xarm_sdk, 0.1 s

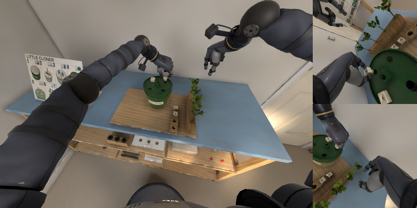R 547 -269 306, 0 0 -100, 100 -1 0, 18, tips 15 23 124, 15 70 125, 6 44 74, -10 40 66, -22 39 60. L 677 -105 197, 35 -13 -93, 28 96 -3, 9, tips 15 -30 124, 15 -63 125, 6 -45 62, -10 -42 56, -22 -42 51. Camera 129 -7 563, 67 -5 -74, -8 -100 0
right.set_servo_cartesian([547.2, -269.4, 305.5, 180.0, 0.2, 89.3])
right.set_gripper_position(162)
right.move_thumb(14.9, 23.5, 124.3)
right.move_index(15.5, 69.8, 125.3)
right.move_middle(6.4, 43.7, 74.0)
right.move_ring(-10.0, 40.1, 66.0)
right.move_little(-21.6, 38.9, 59.7)
left.set_servo_cartesian([677.2, -105.2, 196.6, -178.4, 22.0, 164.5])
left.set_gripper_position(77)
left.move_thumb(15.3, -30.1, 123.9)
left.move_index(15.4, -62.6, 125.0)
left.move_middle(6.4, -45.2, 62.2)
left.move_ring(-9.7, -42.1, 55.9)
left.move_little(-22.0, -41.6, 50.7)

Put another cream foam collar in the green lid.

right.set_servo_cartesian([546.9, -269.1, 305.8, 180.0, 0.2, 89.3])
right.move_thumb(15.0, 23.5, 124.3)
right.move_index(15.4, 69.5, 125.3)
right.move_middle(6.4, 43.9, 73.5)
right.move_ring(-10.1, 40.1, 65.7)
right.move_little(-21.7, 39.7, 58.8)
left.set_servo_cartesian([677.4, -105.3, 191.4, -178.4, 21.9, 165.5])
left.set_gripper_position(0)
left.move_thumb(16.0, -40.4, 120.5)
left.move_index(17.3, -52.9, 122.1)
left.move_middle(6.3, -45.2, 62.2)
left.move_ring(-9.7, -42.3, 55.7)
left.move_little(-21.7, -41.6, 50.6)
